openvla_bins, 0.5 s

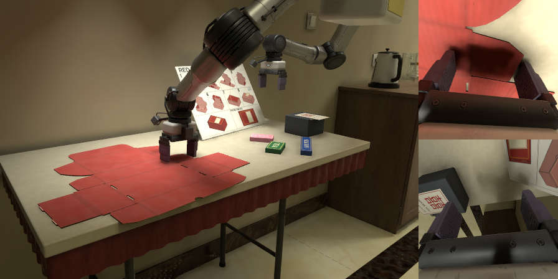R 265 -228 1420, -1 96 27, -63 -21 75, 94. L -95 47 1038, -6 97 22, 73 -11 68, 94. Base. Camera 338, 1 -96 -27

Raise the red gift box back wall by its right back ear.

128 128 128 128 128 128 255 123 132 126 132 130 124 254 128 128 128
